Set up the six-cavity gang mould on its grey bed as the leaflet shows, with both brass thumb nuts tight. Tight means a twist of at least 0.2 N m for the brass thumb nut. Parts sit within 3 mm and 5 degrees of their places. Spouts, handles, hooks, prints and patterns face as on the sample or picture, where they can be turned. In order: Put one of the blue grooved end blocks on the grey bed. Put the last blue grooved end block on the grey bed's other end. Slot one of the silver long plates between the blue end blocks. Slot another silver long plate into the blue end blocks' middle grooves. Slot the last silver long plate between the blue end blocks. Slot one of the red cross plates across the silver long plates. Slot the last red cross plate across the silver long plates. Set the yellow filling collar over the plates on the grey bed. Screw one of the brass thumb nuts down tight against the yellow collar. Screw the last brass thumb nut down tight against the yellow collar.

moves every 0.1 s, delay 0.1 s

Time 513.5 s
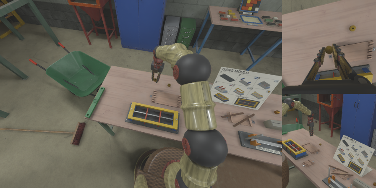C559 R524687396500600501595500468027e537563303

R466498452499483500500
R466498453499483500500
R466498453499483501500
R466498453499484501500
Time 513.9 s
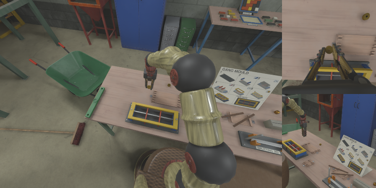C559 R510687377501600501600499492027e531555292

R467498453499484501500
R466497453499483500500
R466498453500483500500
R466498453500484500500
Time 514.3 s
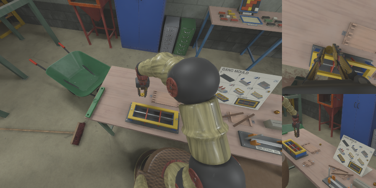C559 R496687358501600500599499516027e525550281

R468498456499487501500
R471498459499490501500
R477499468499494501500
R483500475499497501500
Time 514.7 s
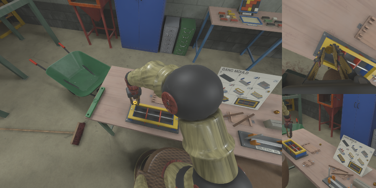C559 R483687341500600501594499533027e522547272

R490503485
R495505493
R499504498500500500500
hold
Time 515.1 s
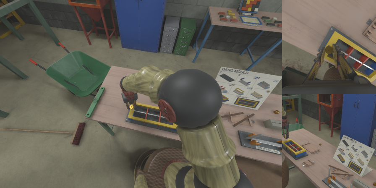C559 R479689336500600499594500534027e520547272

hold
hold
hold
hold
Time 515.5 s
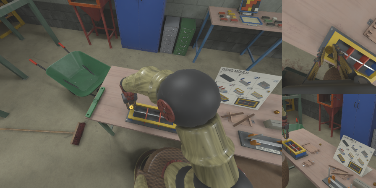C559 R479689336500600500594500535027e520547272

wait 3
R501498499
hold
hold
R501501499
R501503498
R501504498
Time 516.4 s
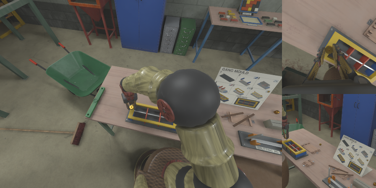C559 R479690336500600500594500535027e520548272

R501503498
R501504499
R501504499
hold
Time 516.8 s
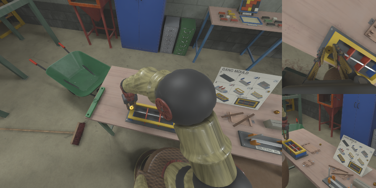C559 R479693336500600500594500535027e519549274

R500499499
hold
hold
R501500499
R501502499
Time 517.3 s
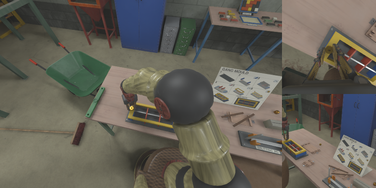C559 R479694336500600500594500535027e519549274

R501503499
R501502499500502500500
R500502499500511500500
R500502499500524500500
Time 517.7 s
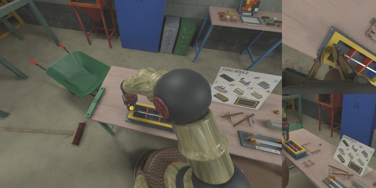C559 R479695336500600500596500529027e518550275

R500502499500540500500
R500502499500552500500
R500502499500557500500
R500501499500559500500
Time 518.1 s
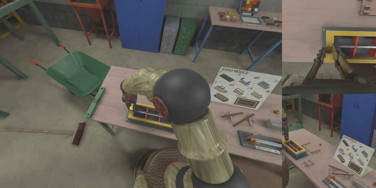C559 R479695336500600500593500464027e518550275

R500501499500559500500
R500501500500559500500
R500501500500559500500
R501501500500559500500
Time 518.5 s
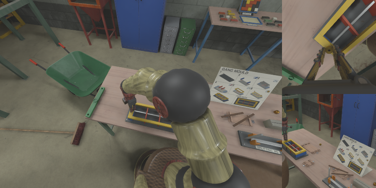C559 R479695337500600500536500407027e518550275

R501501500500559500500
R501501500500559500500
R501501500500559500500
R501501500500559500500
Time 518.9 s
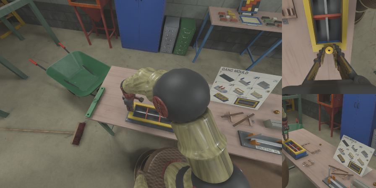C559 R479695337500600500455500411027e518550276

R501501499500560500500
R501500499501560500500
R501500499501559501500
R501500499500559501500
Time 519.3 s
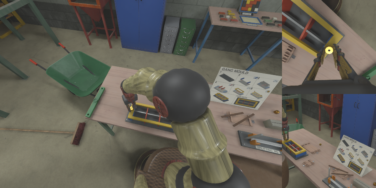C559 R479695337500600500403500474027e518550275

R501500499500559500500e497500505
R501500499501559500500
R501500499501559500500
R501500499500559500500
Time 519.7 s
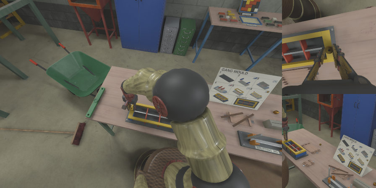C559 R479696337500600500416500554027e518550276

R501500499500559500500
R501500498501559500500
R501500498501559500500
R501500498500559500500
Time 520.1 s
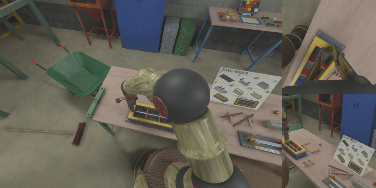C559 R480696336500600500484500599027e518550275

R500499498500559500500
R500500498500558500510
R500500498500548500500
R501500499500535500500
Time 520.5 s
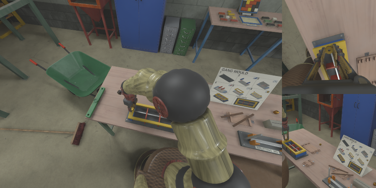C559 R479696336500600500558500582027e518550275

R501500499500519500500
R501499498
hold
hold
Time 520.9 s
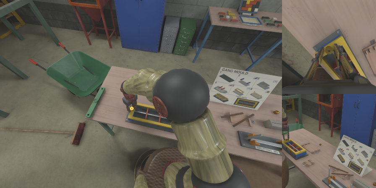C559 R479696336500600500571500571037e518550275

hold
hold
R500498499500489500500
R501498499500475500500
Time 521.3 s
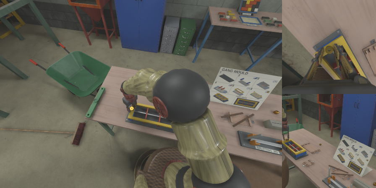C559 R479696336500600500567500574037e518550275

R501498499500459500500
R501499499500449500500
R501499499500443500500
R501499499500442500500
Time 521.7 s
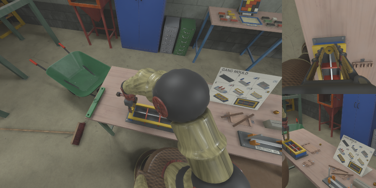C559 R479696336500600500506500600037e518550275

R501498499500441500500
R501498499500441500500
R501498499500442501500
R501498499500442501500
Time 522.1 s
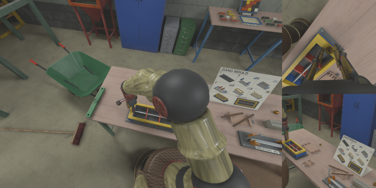C559 R480696336500600500430500571037e518550275

R501498499500442500500
R501498499501441500500
R501499499501441500500
R501499499500442500500
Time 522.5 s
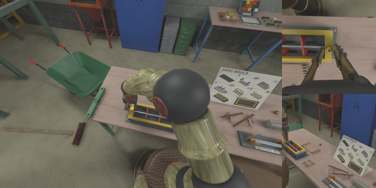C559 R480696336500600500400500495037e519550275

R500498499500442500500
R500498499500442500500
R501498499500441500500
R501498499501441500500
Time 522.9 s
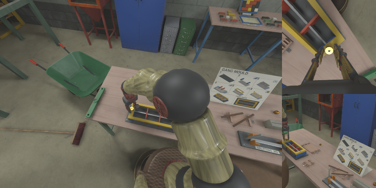C559 R480696336500600500436500423037e518550275

R500498499501442500500
R500499498500442500500
R500498499500441500500
R500498499500441500500
